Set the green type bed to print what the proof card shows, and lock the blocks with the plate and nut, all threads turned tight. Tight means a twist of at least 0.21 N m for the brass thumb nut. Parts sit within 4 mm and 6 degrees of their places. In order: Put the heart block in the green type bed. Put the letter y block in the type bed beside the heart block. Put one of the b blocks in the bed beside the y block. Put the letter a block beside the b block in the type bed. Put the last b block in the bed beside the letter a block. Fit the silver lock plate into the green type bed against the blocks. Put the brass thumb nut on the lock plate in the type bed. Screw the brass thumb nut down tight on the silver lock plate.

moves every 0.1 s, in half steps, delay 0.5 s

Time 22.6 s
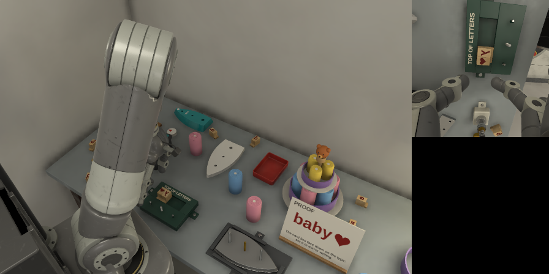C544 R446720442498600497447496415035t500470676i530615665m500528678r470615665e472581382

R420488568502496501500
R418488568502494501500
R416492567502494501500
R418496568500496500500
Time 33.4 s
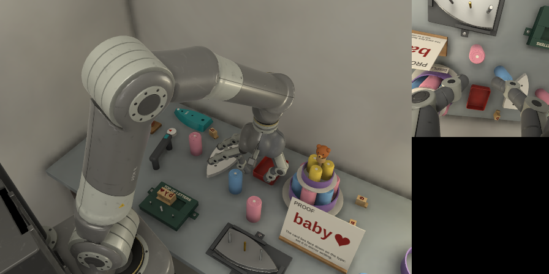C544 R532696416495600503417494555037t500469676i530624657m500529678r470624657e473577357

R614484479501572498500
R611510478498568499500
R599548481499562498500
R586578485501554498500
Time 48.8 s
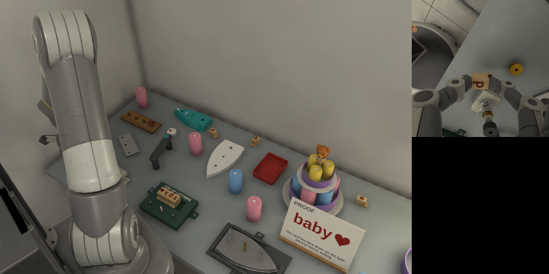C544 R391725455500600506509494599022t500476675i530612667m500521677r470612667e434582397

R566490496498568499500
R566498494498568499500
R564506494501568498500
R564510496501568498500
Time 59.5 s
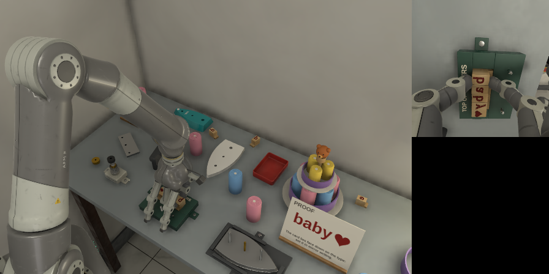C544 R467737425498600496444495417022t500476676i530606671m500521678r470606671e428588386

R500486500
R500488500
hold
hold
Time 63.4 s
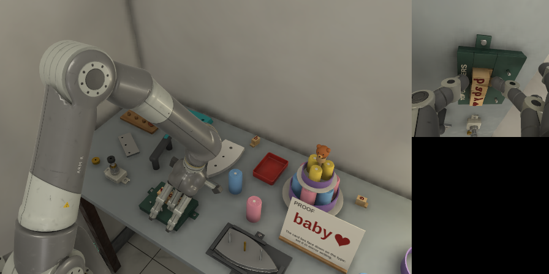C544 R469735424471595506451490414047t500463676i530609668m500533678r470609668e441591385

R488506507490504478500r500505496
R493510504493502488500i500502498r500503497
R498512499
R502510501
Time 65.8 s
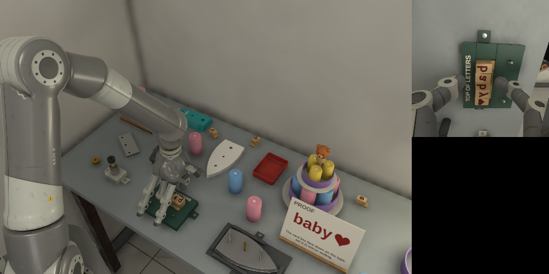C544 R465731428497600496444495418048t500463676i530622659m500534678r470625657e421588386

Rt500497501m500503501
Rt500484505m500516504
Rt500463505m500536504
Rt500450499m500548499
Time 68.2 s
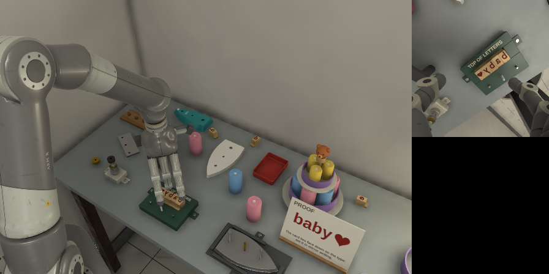C544 R457717439502600496536495407100t500432676i530625657m500555678r470625657e420583377

R479500527499428502500t500510499m500497493
R481502528500428500500t500511493m500498496
R479502527502430501500t500512488
R479500527501430502500t500511485
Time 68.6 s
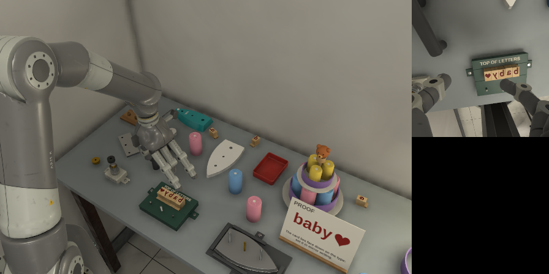C544 R452716446504600498583495445071t500443676i530625657m500538666r470625657e421583378

R479500527499428502500t500507497i500499501m500496499r500498501
R479500527500428500500t500498501i500501500m500501500r500500501
R479500527500430500500t500500498m500501500
R479500527501430502500t500502498i500499501m500498499r500501500
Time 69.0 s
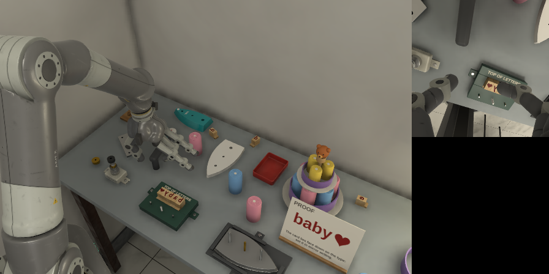C544 R448717451504600500599496490057t500455671i530625657m500535662r470625657e423584380

R479500527499430502500t500506498i500495504m500491497r500495504
R479500527500428500500t500500497i500500499m500501500r500500501
R479500527500428500500t500499497i500504496r500501499
R479500527499430502500t500498498i500505496
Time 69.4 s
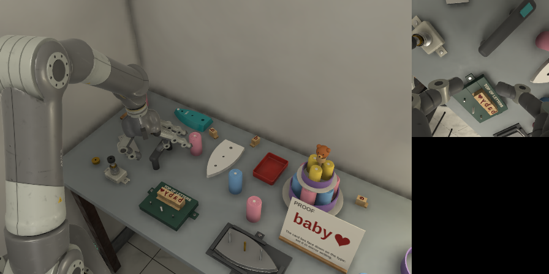C544 R443717458504600501590496544051t500461665i530626656m500535661r470624657e425585382

R481500528499430502500t500499499
R481502528499428502500i500505496
R479500527500428500500i500502498
R479500527500430500500
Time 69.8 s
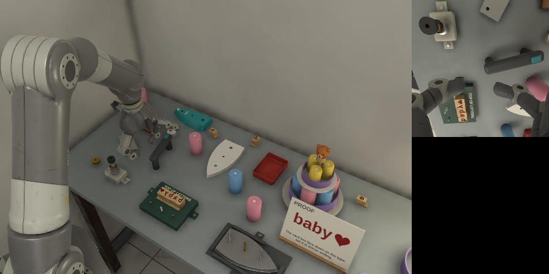C544 R438717464502600502553497585046t500464660i530619662m500533661r470623658e428587385

R479500527500430500500i500501499
R481500530500428500500
R481500530500428500500i500503497
R479500527499428502500
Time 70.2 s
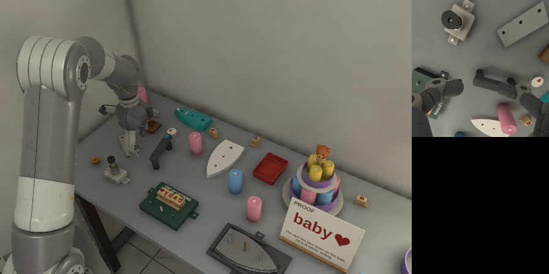C544 R434717470500600502501498600049t500463659i530624658m500535661r470625657e432591388

R479500527499430502500
R479502527500430500500
R477504529501428498500
R479504529500428500500
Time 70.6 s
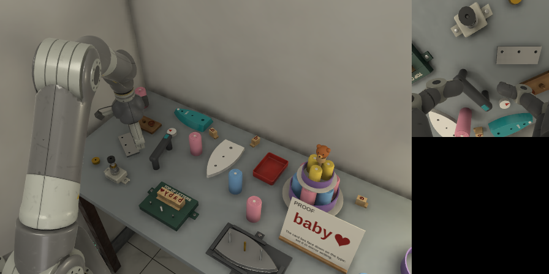C544 R430717476499600502448498585049t500463659i530623659m500535661r470625657e435595392

R479508527500428500500
R481512528502428501500
R479518527502430501500
R479528527500430500500
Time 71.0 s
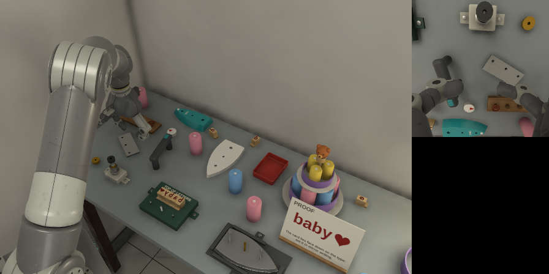C544 R425717483499600500411499546049t500463659i530622659m500535661r470625657e438600397

R479540529501428498500
R480554525502436499500
R484570518502448501500
R490572512500466500500
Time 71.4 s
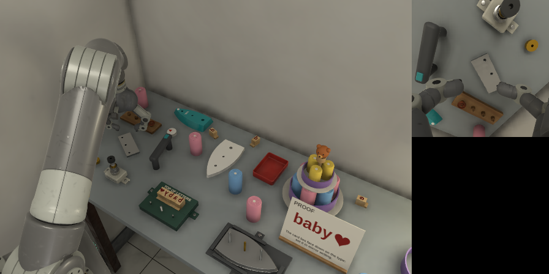C544 R420720489498600500400498492049t500463659i530622659m500535661r470625657e440606403

R496560507500484500500
R499536504
R501514498
hold
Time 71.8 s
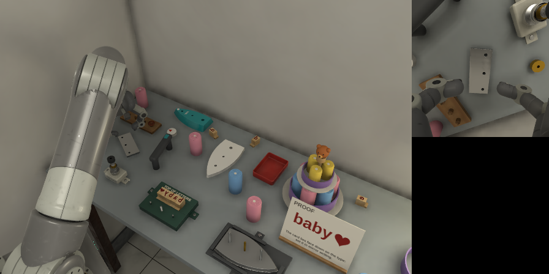C544 R416732494499600499416499446049t500463659i530622659m500535661r470625657e441617411

hold
hold
R499512502
R499522504500498500500
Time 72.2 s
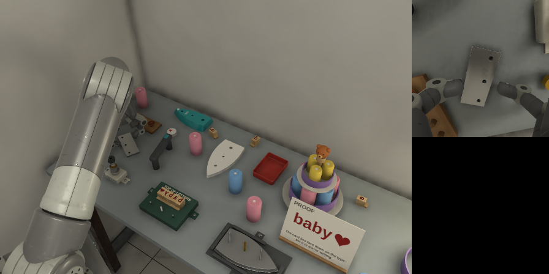C544 R415741495500600499420499440049t500463659i530622659m500535661r470625657e441622414

R499524502
R500516500
R500510500
R500506500
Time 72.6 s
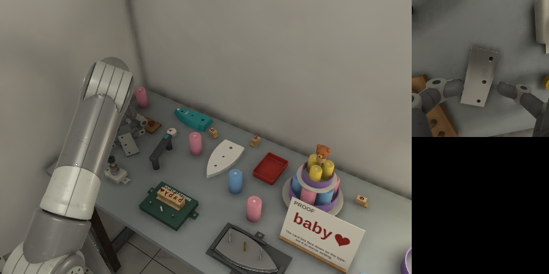C544 R415742495499600499420499441049t500463659i530622659m500535661r470625657e441623415

hold
hold
Rt500504499i500503498m500496499
Rt500505499m500495499
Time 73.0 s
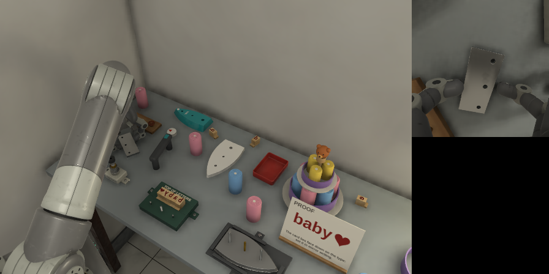C544 R415746496499600499420499440049t500463659i530622659m500535661r470625657e441625416

hold
Rt500498500m500494500
Rt500500499m500494498r500499501
Rt500508497i500495505m500483493r500494505
Rt500517493i500493506m500475486r500493506
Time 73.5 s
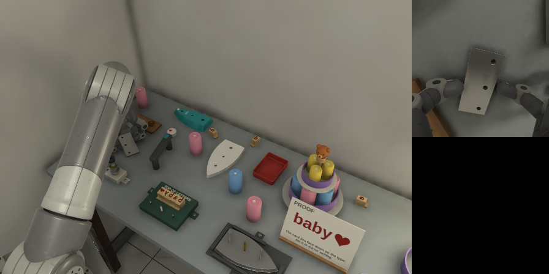C544 R415746496499600499420499440047t500464659i530623658m500534661r470625657e441625416

Rt500520492i500493506m500471484r500492506
Rt500519491i500490508m500471484r500492506
Rt500519490i500493505r500492506
Ri500495503r500492505
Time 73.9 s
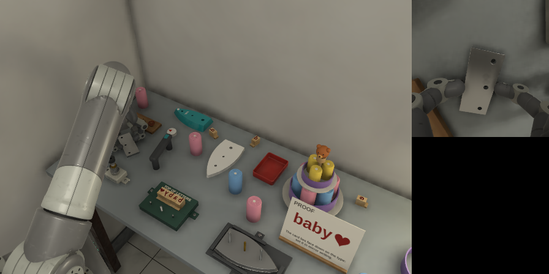C544 R415746495499600499420499440043t500464659i530624657m500530661r470624657e441625416

R500500500502500501500i500497502r500492505
Rr500492505
Rr500492505
Rr500492505
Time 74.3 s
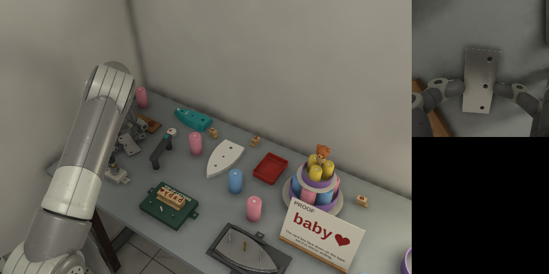C544 R415746496500600499420499440041t500465659i530611668m500529660r470614666e441625416

hold
R502498501r500492505
hold
hold
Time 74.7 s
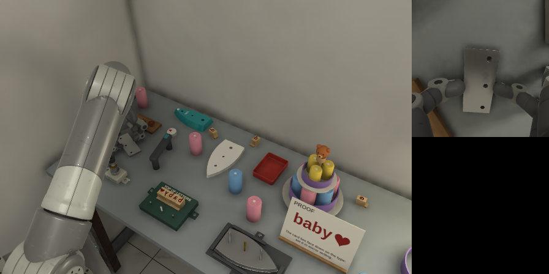C544 R415746495499600499420498440040t500465659i530608670m500529660r470607670e442625416

R500498500r500495502
R500496500
R502496501
R500494500i500501499r500493503
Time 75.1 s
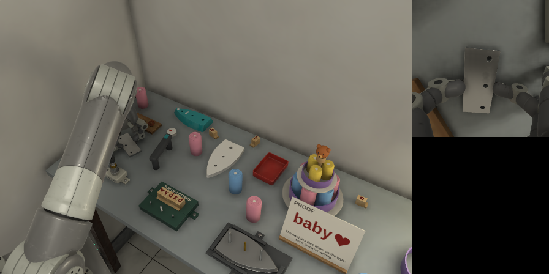C544 R415746495498600499420498440040t500465659i530607671m500529660r470605672e442625416

R500490500r500492504
R500486500
R500480500
R498476499
hold
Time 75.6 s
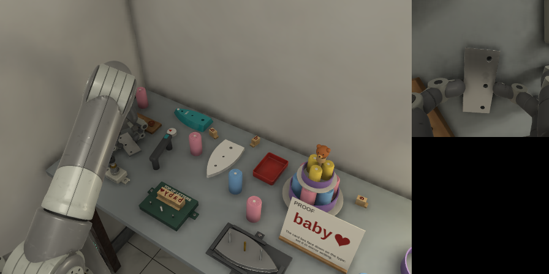C544 R415745496499600500420499440040t500465659i530606672m500529660r470602673e442624415

R501492498
hold
hold
R500480500
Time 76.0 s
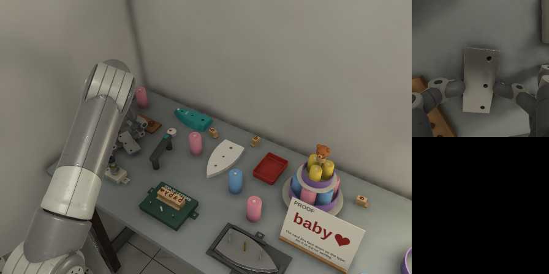C544 R415742496499600500420499440040t500465659i530603674m500529660r470595676e441622414

R501462498
R502438494
R501422488
R508410473
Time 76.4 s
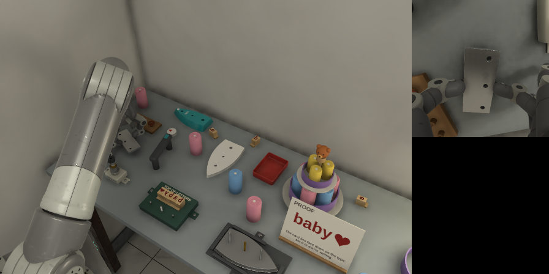C544 R415741495499600500420499440040t500465659i530603674m500529660r470595676e441622414

R512410453
R516428430
R522454411
R527486400
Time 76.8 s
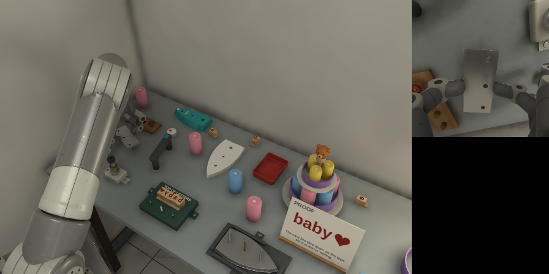C544 R415731495499600500420500440040t500465659i530603674m500529660r470595676e441615410

R530506396
R538516399498498501500
R547516403
R558516409
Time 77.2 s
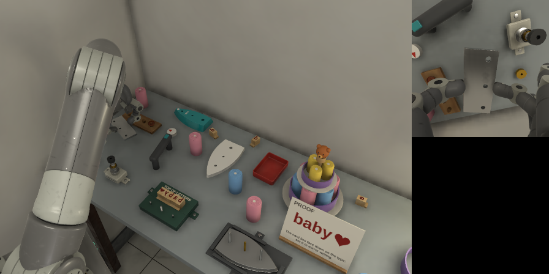C544 R419714480500600501420500440040t500465659i530603674m500529660r470595676e443600395

R567516413498500499500
R575518422
R581518430
R584522435498500499500
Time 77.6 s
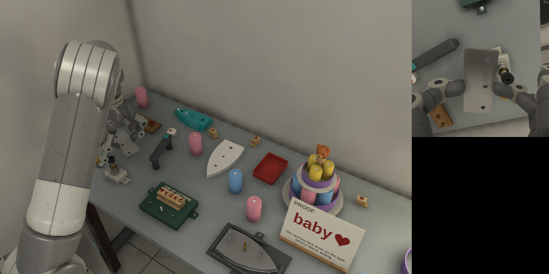C544 R426716461499600500421500439040t500465659i530603674m500529660r470595676e446590380

R583528439
R569538449498500499500
R553544461
R530542477
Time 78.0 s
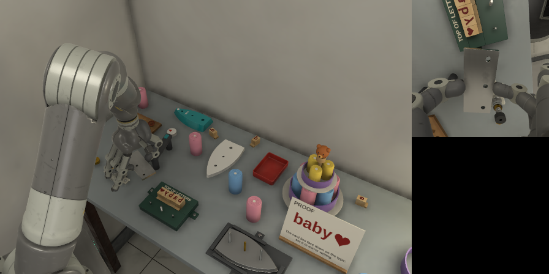C544 R444721441499600500421499439040t500465659i530603674m500529660r470595676e450585368

R512536493
R502522499
R500510500
hold
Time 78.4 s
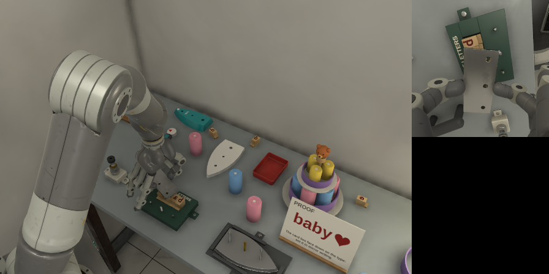C544 R458728430499600499421499439040t500465659i530603674m500529660r470595676e457587364

hold
R500500500t500515493i500504498m500478490
Rt500505498i500502499m500492497
Rt500499501i500499500m500501500
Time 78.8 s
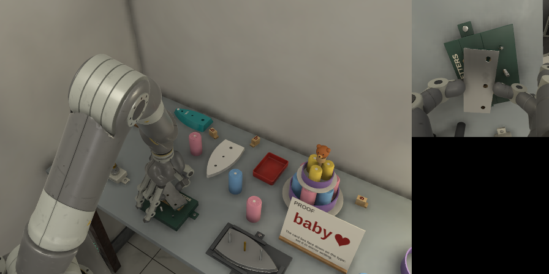C544 R461735428499600499421499439040t500465659i530603674m500529660r470595676e459589367

Rt500498503i500498501m500502500
Rt500497505m500503500
Rt500498502i500503498m500505500r500504498
Rt500499501
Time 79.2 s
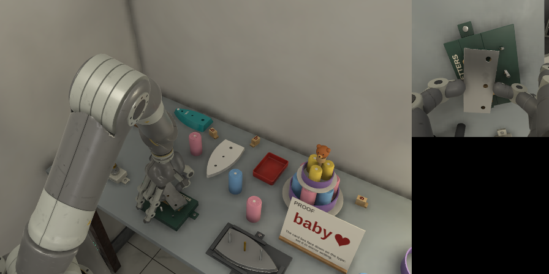C544 R461736428500600499421499439040t500465659i530605672m500529660r470595676e459589367

hold
hold
R500496500i500501500
R500488500
R500480500t500501498i500503498m500502501r500506497
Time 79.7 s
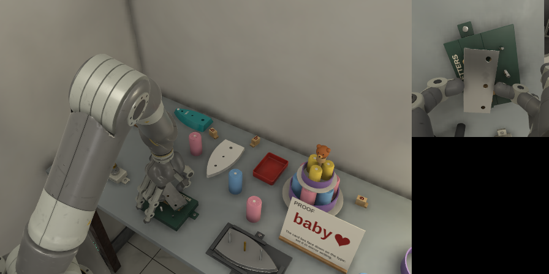C544 R461736428500600499421499439046t500463662i530604673m500532660r470596676e459589367

R500474500t500501497i500511492r500515491
R498470499t500500497i500510493r500519488
R500470500i500511492r500518488
R500482500i500509493r500512491
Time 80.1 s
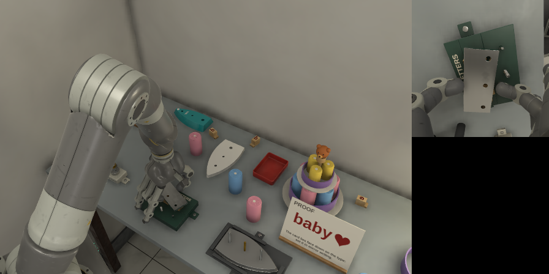C544 R461734428500600499421499439048t500463662i530606671m500534660r470599674e459589367

Rt500499500r500507494
Ri500505495
Ri500504496r500505496
Ri500505496m500500501r500505496
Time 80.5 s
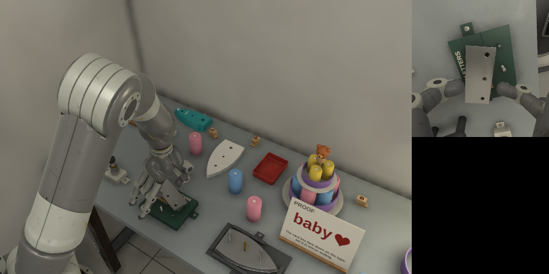C544 R461728428500600499421499439049t500463660i530616664m500535661r470617663e456586363

Rt500493507m500507507
Rt500478515m500524515r500501499
Rt500458518i500501498m500536517r500501499
Rt500458511m500541510
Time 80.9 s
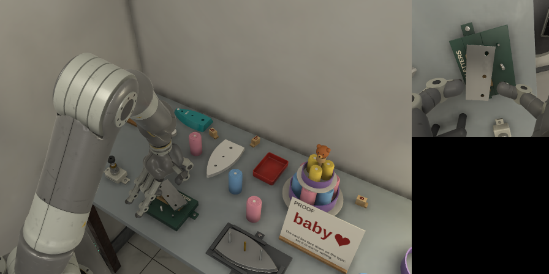C544 R461728428500600499421499439050t500463659i530620661m500536661r470622659e456586363

Rt500465502r500502498
Ri500501500m500518499
Rt500491498i500500501
Ri500500501m500505499r500503497
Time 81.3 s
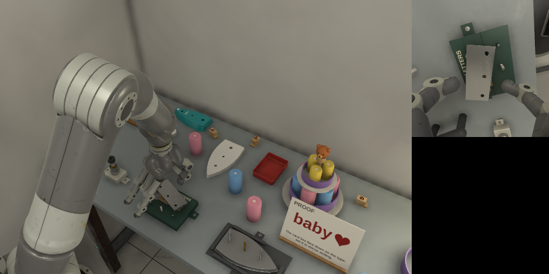C544 R461728428500600499421499439108t500435677i530624657m500565678r470623659e456586363

Rt500503500m500496500r500502498
R500500500500508500500t500511500m500488500
R500500500500520500500t500511500
R500500500500534500500t500510499m500490499
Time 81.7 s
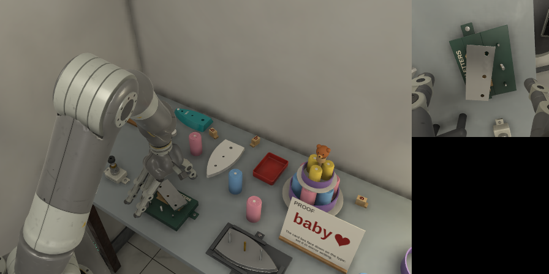C544 R461728428500600499421499439152t500409676i530626656m500589678r470623659e456586363

R500500500500546500500t500507499m500497499
R502500501500556500500m500496500
R500500500500564500500t500499500
R501500498500566500500t500501500
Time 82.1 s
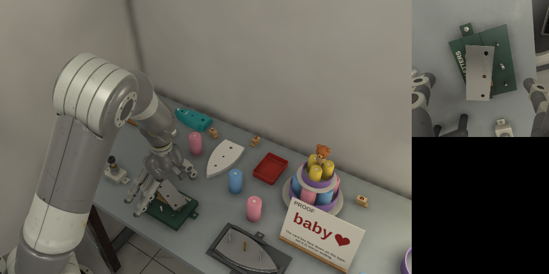C544 R461728428499600499415499448137t500419677i530623658m500578679r470622660e455586363

R501502498500566500500t500500501m500496501
R500502500500566500500t500512502i500499501m500480502r500500499
R500502500500566500500t500503501i500501499m500495501r500503497
R500500500500566500500t500513501i500498501m500483501r500500499
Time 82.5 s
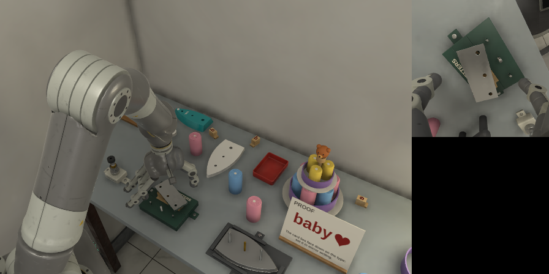C544 R461728429499600499401499484128t500423676i530623658m500574678r470622660e453585364

R501500498500564500500t500496498i500502498m500511498r500505496
R501500498500558500500i500504496
R500500500502550501500i500505496r500508493
R500500500502538501500t500497499i500505496r500505496
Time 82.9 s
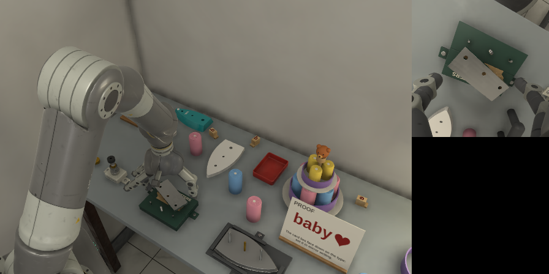C544 R461728428499600500406499534111t500428677i530623659m500562680r470619662e449584366

R501502498500526500500
Ri500501499
R500500500500502500500i500501499
hold
